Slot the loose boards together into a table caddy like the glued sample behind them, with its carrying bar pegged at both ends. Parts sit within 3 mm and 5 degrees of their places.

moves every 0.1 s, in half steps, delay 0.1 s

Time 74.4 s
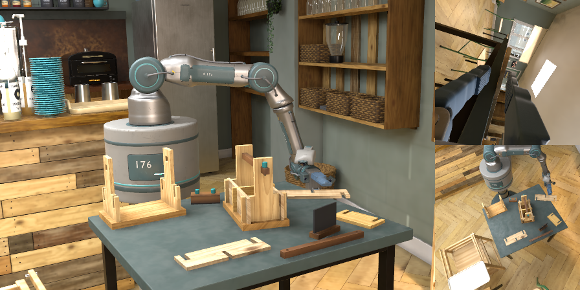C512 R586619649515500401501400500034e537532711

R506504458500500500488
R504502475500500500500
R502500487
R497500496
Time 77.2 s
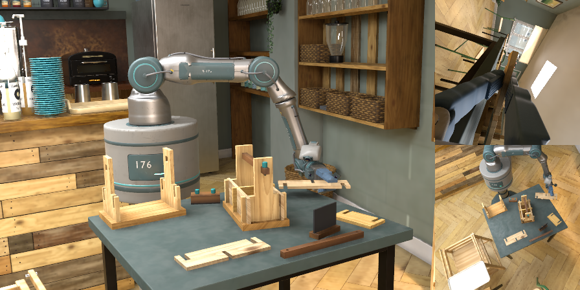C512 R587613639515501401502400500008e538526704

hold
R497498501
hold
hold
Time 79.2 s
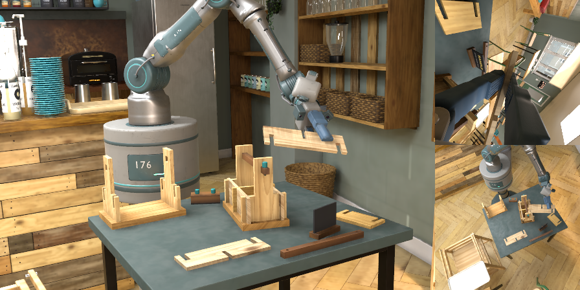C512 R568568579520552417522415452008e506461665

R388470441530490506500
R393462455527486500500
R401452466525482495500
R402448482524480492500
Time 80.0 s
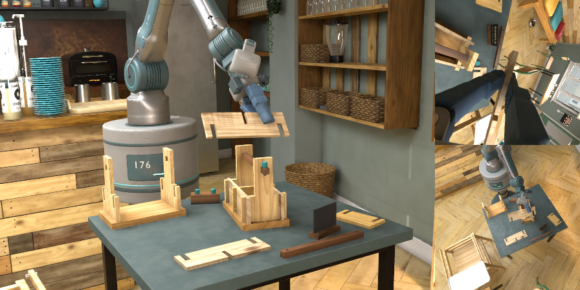C512 R530553566538576447533435432008e467439658

R477500506504500504500
R476498508504500504500e492496498
R477496506504500504500e488504505
R470502512506500505500
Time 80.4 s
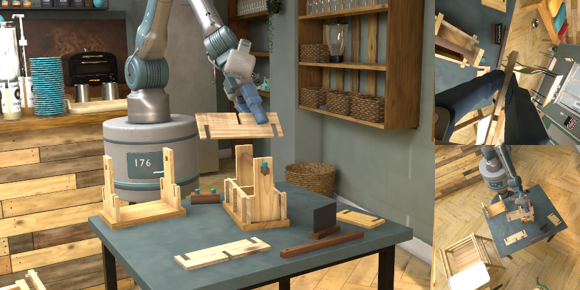C512 R527554567537578449535438430008e465437658

R468484506
R470494507505500503500
R477500506505498503500
R477498506505498503500
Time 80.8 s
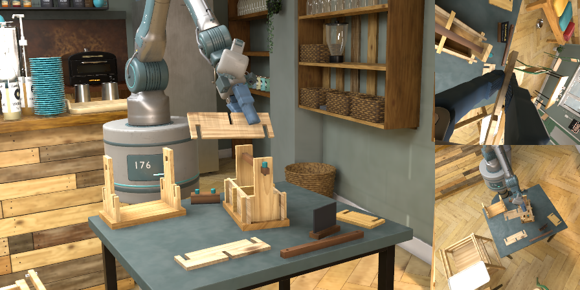C512 R521553568535581452536442427008e462437660

R476496508
R455500513508500506500
R413512526517502515500
R376520538523504521500
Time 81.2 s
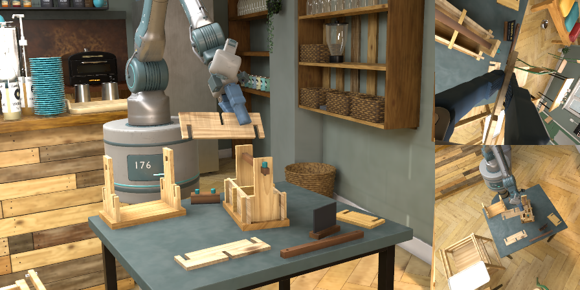C512 R514554570532584457539447425008e460436661

R363518550525504522500
R367514560527502518500
R375510569528498512500
R383508580528496507500
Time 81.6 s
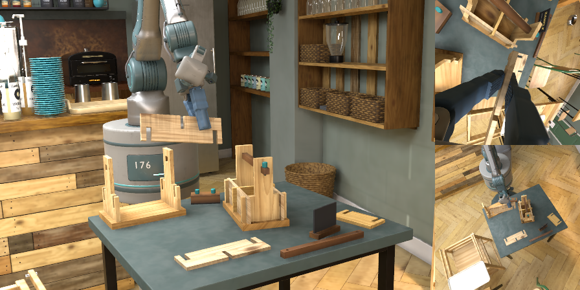C512 R487558581520594473543466416008e451433664

R388506589529496505500
R393506596529496505500
R400506604530496504500
R411514605528496503500
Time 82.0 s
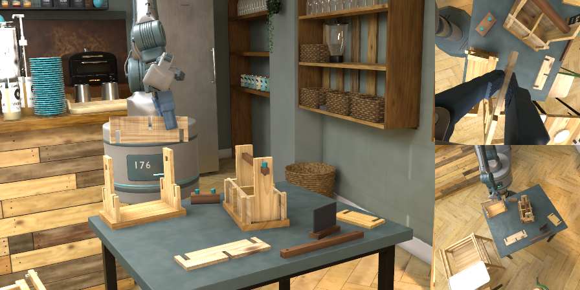C512 R464559599519598492546484413008e442429671

R425530596526496502500
R443552577521498502500
R466576546513498502500
R486590520
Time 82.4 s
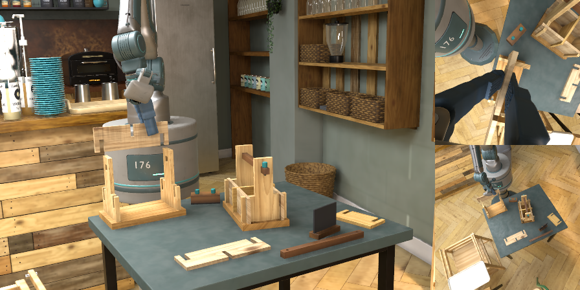C512 R450567617519598509548499412008e437429672

R497590505
R502576501
R502558501499500502500
R501536503
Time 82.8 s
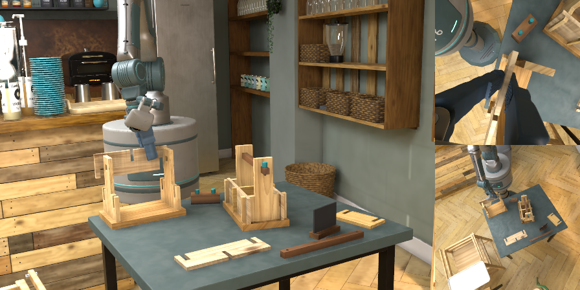C512 R449586618518598510548500413008e437436655

R499518502
R499508502
hold
hold
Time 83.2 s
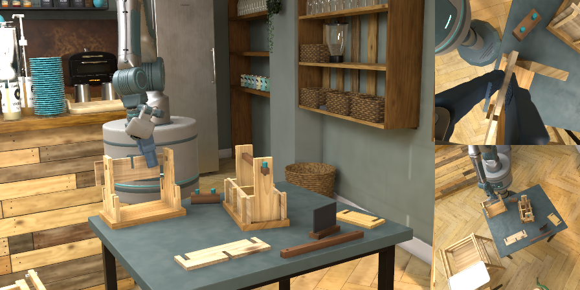C512 R449590618518598510548500412008e437439649

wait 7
R501498503
hold
hold
R501498503
hold
hold
R501500503501500498500
R502502505
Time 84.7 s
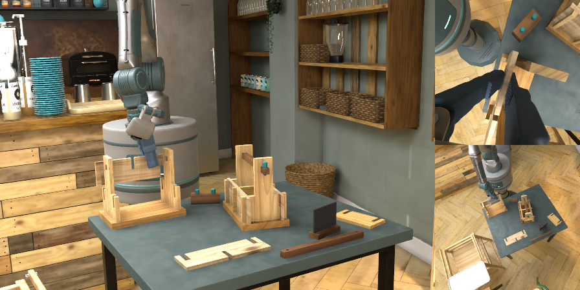C512 R449590618518598510548500412008e437439649

R504506506
R505508507
R504508506500498500500
R501506503
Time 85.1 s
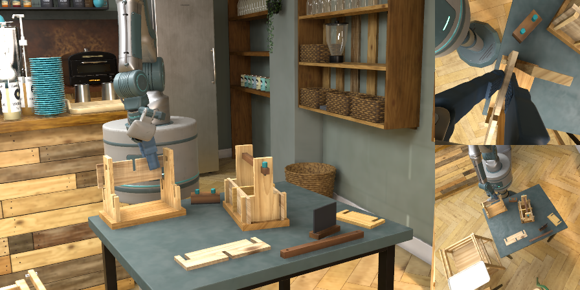C512 R450592619519598511548500412008e438440647

R501506503
R501504503
hold
R499498502
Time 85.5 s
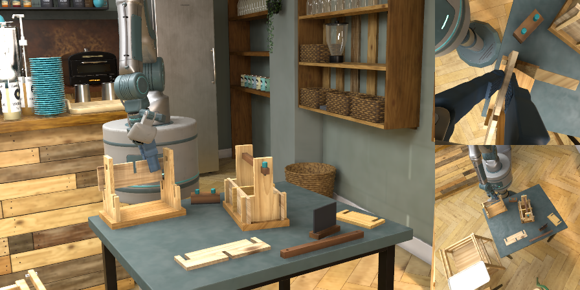C512 R450593619519598511549500413008e438441646

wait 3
R499508502
R499518502
R500528500
R500530500
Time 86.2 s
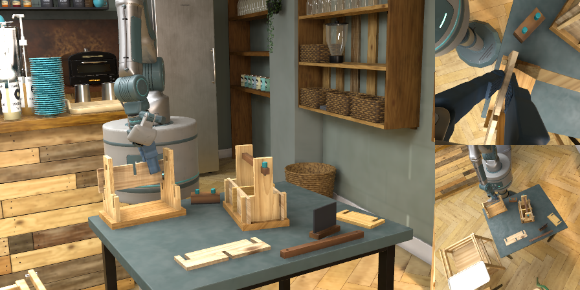C512 R450596619519598511549500413008e438443644

R499526502
R499516502
R499508502
R501506503
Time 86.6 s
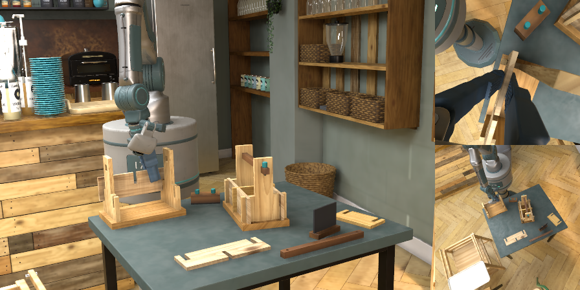C512 R450601619518598511549500413008e438446638

hold
hold
hold
R499494502
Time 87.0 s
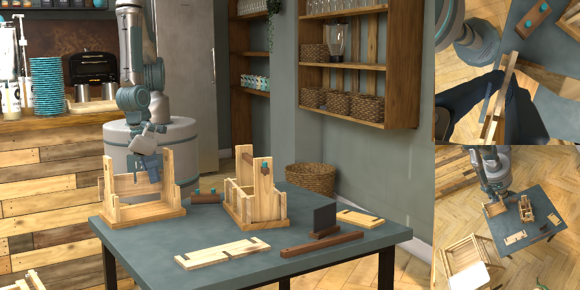C512 R450602619518598510549500413008e438447638

R499490502
R499488502
R499488502
hold
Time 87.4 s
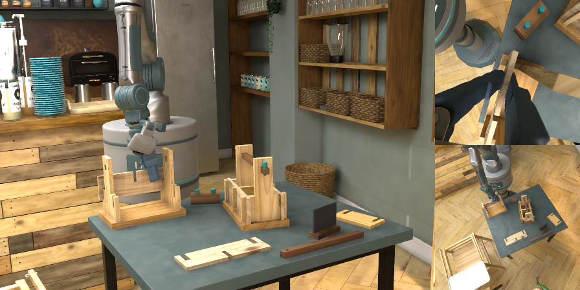C512 R450600619519598511549500413008e438446639

hold
R501498503
hold
hold
hold
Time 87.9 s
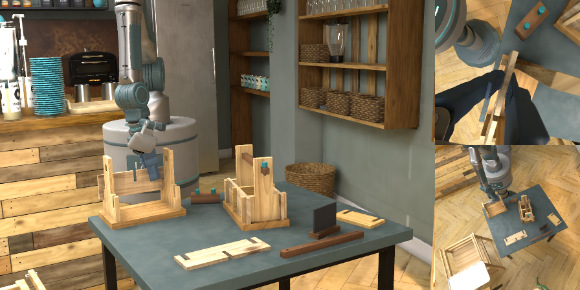C512 R450600619519598511549500413008e438446639

hold
hold
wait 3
R501502503
R501506503
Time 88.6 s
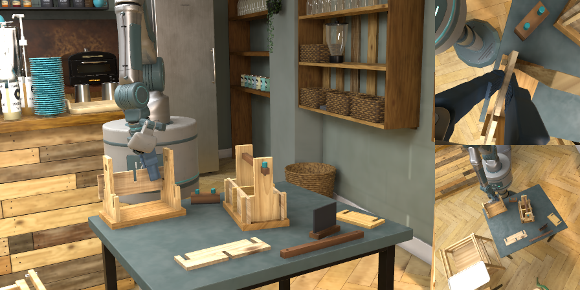C512 R450600619519598511549500413008e438446639

R499508502
R499506502
hold
R501500503
